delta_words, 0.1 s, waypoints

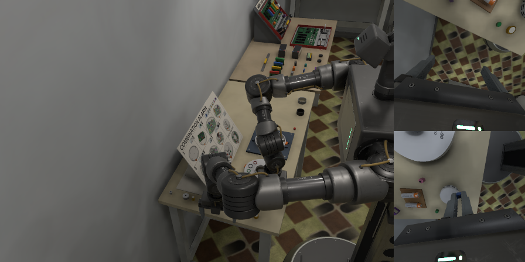R 203 1165 935, 0 100 0, 99 0 -16, 11. L -17 1120 800, 0 100 -1, 97 0 -22, 110. Base. Camera 1227, -6 65 76, 100 9 0

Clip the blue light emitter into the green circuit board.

R right 23 up 8 away 152 cw 5 close 11 L right 0 B500500501
